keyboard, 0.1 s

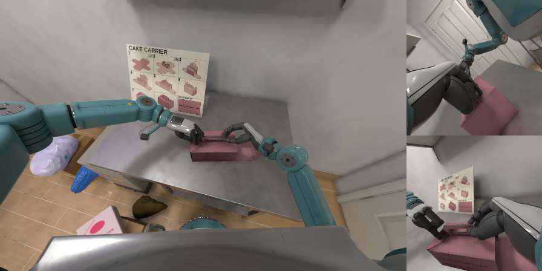R 86 425 298, -86 49 11, 9 -7 99, 4, tips 15 38 124, 22 56 124, 4 56 123. L -22 445 287, 49 86 -13, -84 50 22, 0, tips 21 -44 80, 20 -40 121, 6 -44 75. Base. Head -2 54. Camera 543, 0 81 58, 100 0 0

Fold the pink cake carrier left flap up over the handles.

R> x4 thumb 0 3 -1 index 0 -2 0 middle 0 -3 -1
